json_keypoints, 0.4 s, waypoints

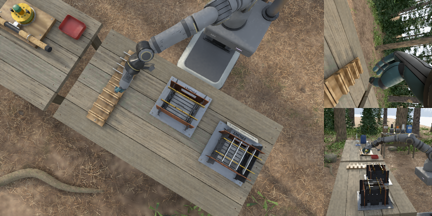R 685 -285 994, 26 -46 -85, 96 19 19, 16, tips 13 25 104, 18 53 105, 4 53 105. Base. Camera 791 -4 1919, -12 -7 -99, -51 86 0
{"arm": {"points": [654.3, -229.7, 1095.6, 667.7, -288.9, 990.5, 702.2, -282.0, 997.1], "thumb": [12.6, 24.8, 103.7], "index": [18.2, 53.4, 104.9], "middle": [3.9, 53.0, 104.9]}, "base": [0.0, 0.0, 0.000]}

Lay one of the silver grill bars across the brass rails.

{"arm": {"points": [604.0, -312.2, 1136.7, 585.9, -349.9, 1022.8, 622.3, -349.9, 1022.8], "middle": [3.9, 52.8, 104.8]}}
